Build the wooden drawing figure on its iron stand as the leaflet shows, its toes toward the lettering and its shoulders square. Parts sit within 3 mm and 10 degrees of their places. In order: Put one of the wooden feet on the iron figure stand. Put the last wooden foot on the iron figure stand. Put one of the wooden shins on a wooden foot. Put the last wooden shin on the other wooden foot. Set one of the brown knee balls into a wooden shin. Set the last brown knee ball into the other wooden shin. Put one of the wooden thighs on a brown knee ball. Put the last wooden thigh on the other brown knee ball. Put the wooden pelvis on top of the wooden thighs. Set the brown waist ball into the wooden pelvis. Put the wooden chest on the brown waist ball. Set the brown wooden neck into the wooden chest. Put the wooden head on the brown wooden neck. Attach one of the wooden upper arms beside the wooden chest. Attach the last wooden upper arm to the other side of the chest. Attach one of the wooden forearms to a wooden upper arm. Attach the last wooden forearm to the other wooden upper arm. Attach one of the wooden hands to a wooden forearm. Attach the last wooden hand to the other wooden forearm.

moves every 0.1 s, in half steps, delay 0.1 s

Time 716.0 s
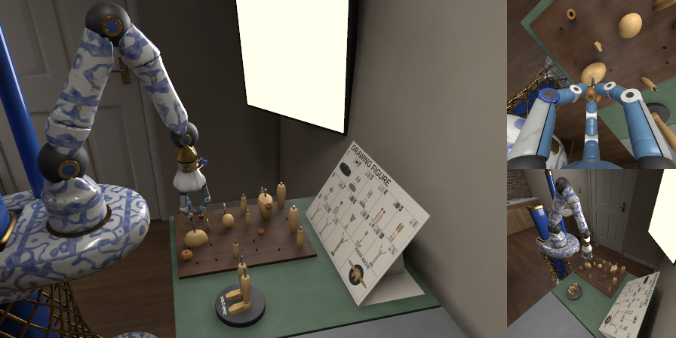C529 R454673497500600501565501424014t500485646i512507646m486508645e418538485

R551464414499494501500
R553464413499494501500
R551464414499494499500
R549466414499494499500
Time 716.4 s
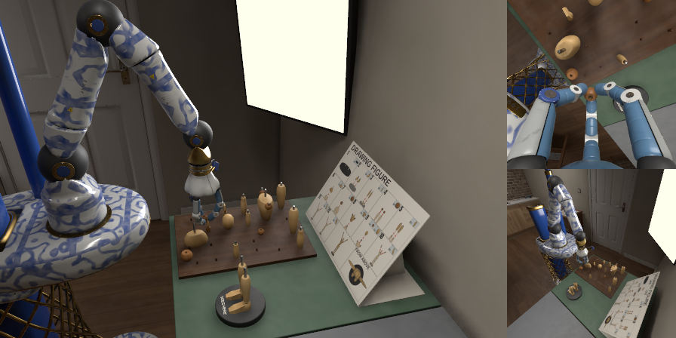C529 R465665478500600501569501427014t500485646i512507646m486508645e419536475

R550466413499494499500
R553466413
R553468413497496500500
R551472411499494501500
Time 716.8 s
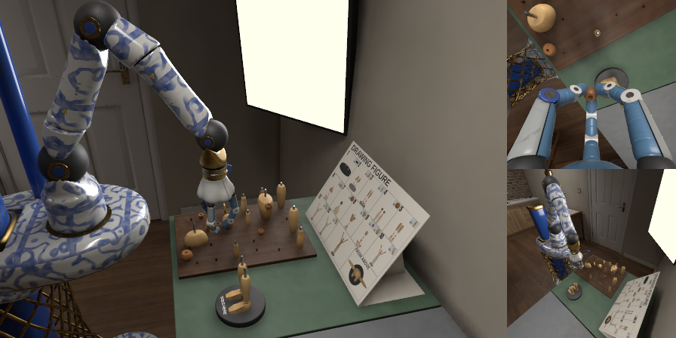C529 R477657458500600501571500430014t500485646i512507646m486508645e421536467

R551480414500494500500
R549488420499496499500
R541504432499496499500
R530522449
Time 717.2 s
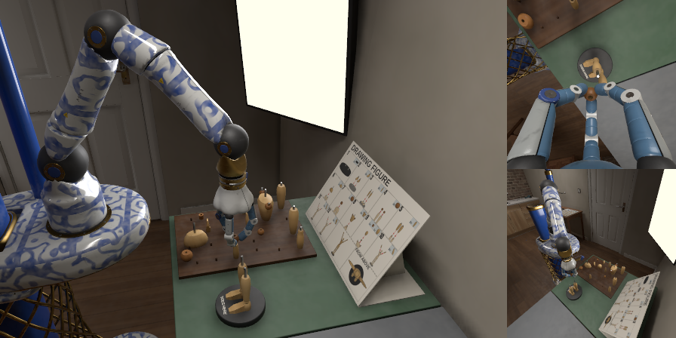C529 R488652439500600500574501433014t500485646i512507646m486508645e428540461

R517536470
R507540487
R503524497
R500508500
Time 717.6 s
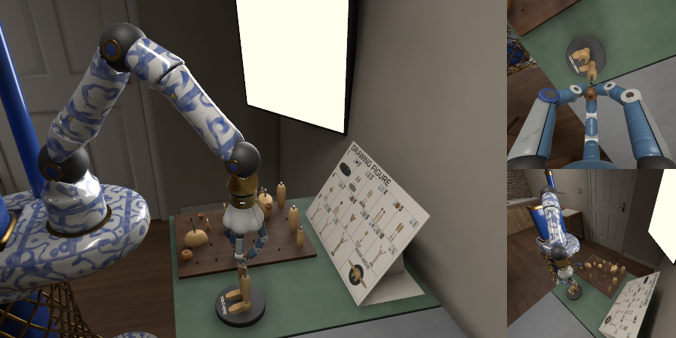C529 R493659431500600500575500434014t500485646i512507646m486508645e435545457

hold
hold
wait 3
R500500500
R500504500
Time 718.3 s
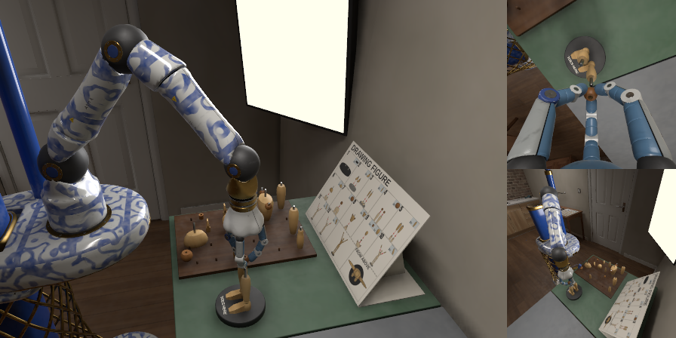C529 R493660431500600500575500434014t500485646i512507646m486508645e436545457

R501508499
R501510499
R500510500
R500510500
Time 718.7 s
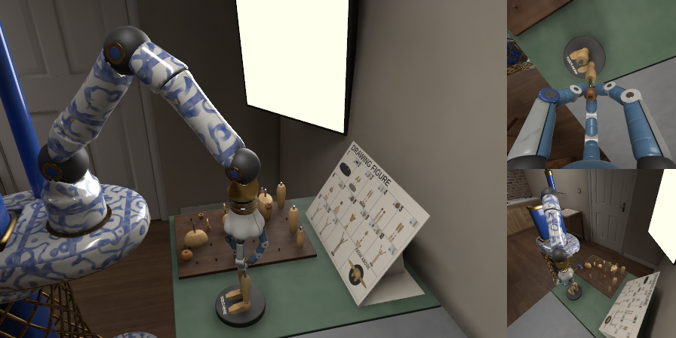C529 R493662431500600500575500434014t500485646i512507646m486508645e436546457

R500510500t500510495i490493494m511493495
R500508500
R500506500
R500506500
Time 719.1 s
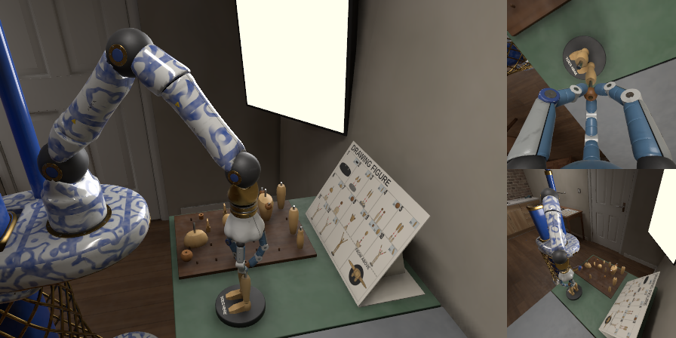C529 R493664431500600500575500434014t500485646i512507646m486508646e438547456

R500506500
R500506500
R500508500
R500510500
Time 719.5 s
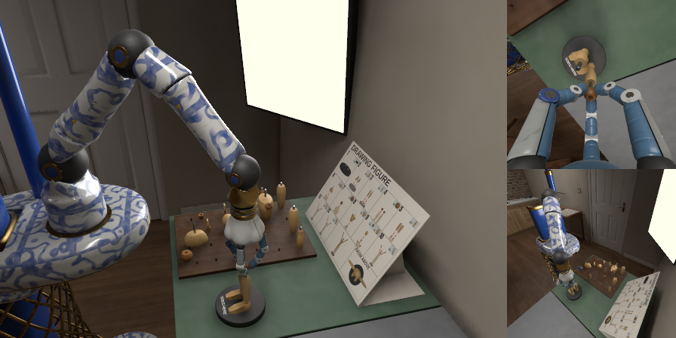C529 R493666431500600500575500434014t500485646i512507646m486508646e438548456

R499510501
R499510501
R500510500
R500510500
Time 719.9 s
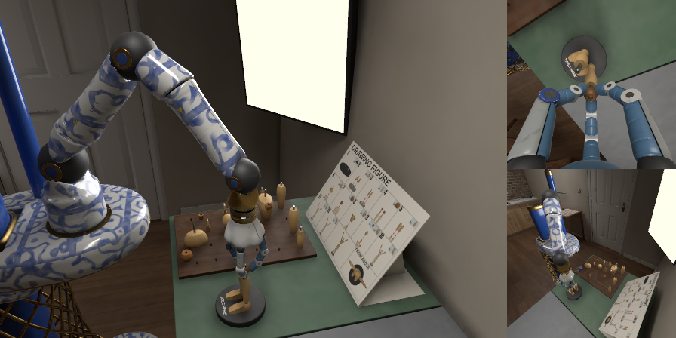C529 R493668431500600500575500434014t500485646i512507646m486508646e439549456

R500510500
R500510500
R500510500
R500508500
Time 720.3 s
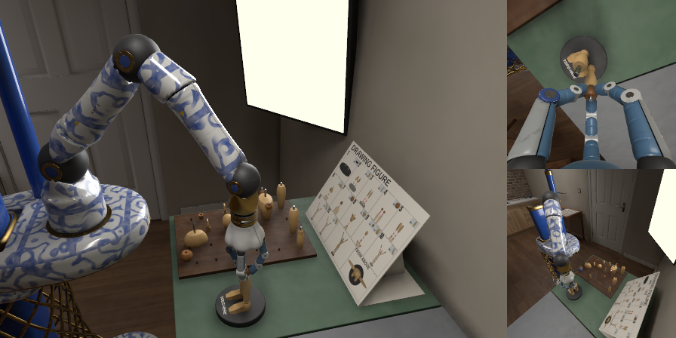C529 R493671431500600500575500434014t500485646i512507646m486508646e441550456

R499506499
R499504499
R500502500
Rm512493493
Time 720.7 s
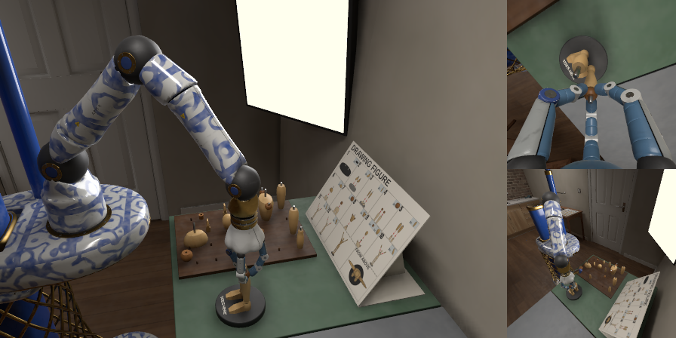C529 R493672431500600500575500434014t500485646i512507646m486508646e441551455

hold
hold
Rt500505497i495497497m506496497
Rt500501500i499500500m500500501
Rt500499500i501500500m499500500
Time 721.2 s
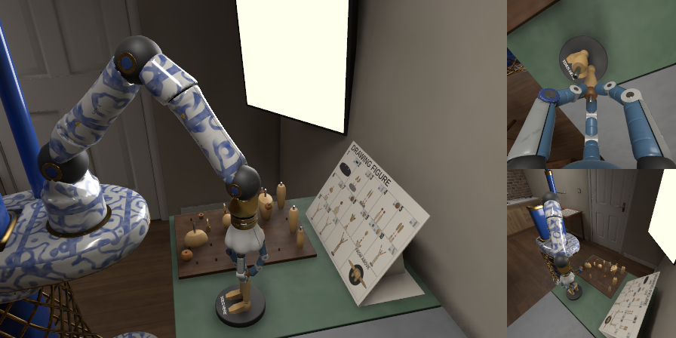C529 R493672431500600500575500434016t500484646i513507646m485508647e441551455

Rt500498500i501501500m498501500
Rt500498500i502501500
Rt500497500i502501500m498501500
Rt500492500i508505500m493504500
Rt500486500i513508500m488507500
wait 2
